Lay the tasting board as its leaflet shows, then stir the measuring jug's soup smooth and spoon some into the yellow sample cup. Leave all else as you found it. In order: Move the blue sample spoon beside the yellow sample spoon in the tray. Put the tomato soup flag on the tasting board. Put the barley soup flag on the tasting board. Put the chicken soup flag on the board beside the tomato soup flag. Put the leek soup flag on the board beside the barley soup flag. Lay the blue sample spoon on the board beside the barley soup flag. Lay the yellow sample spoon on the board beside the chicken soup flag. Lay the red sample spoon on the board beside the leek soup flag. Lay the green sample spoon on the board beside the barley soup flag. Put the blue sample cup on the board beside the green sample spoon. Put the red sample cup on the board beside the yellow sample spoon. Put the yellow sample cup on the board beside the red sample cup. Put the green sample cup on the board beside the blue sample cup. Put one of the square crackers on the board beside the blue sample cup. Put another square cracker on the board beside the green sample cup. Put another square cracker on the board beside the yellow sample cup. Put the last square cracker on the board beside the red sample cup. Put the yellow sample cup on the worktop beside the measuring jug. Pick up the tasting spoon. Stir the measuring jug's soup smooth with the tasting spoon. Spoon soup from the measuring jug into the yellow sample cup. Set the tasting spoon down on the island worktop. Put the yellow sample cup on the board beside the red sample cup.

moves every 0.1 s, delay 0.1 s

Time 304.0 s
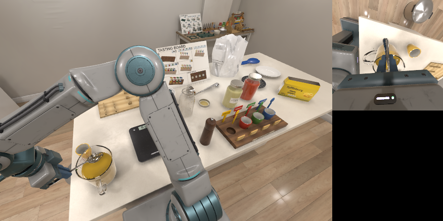C544 R416622300511597521429493570009e485538322 E476544

R507514507488499506500e522507524
R506507506483500515500e541505530
R508503507480500519500e553508534
R508502508481500519500e552514534
R505502505489501512500e533512523
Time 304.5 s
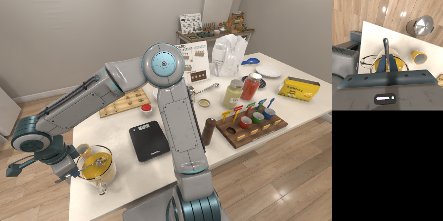C544 R419627303494600497428498569009e500542336 E476544

R502500501498500502500e507503505
R497500496510500489500
R495498495520500479500e446486466
R494497494526500475500e435493463
R495498496527500475500e432502463
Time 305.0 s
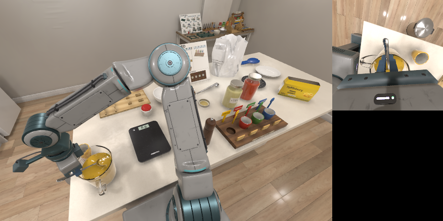C544 R419628303499600501428499570009e497541334 E476544

R496499497527499475500e434511465
R498497497520499482500
R499494498511500490500
R500492499
R495493496
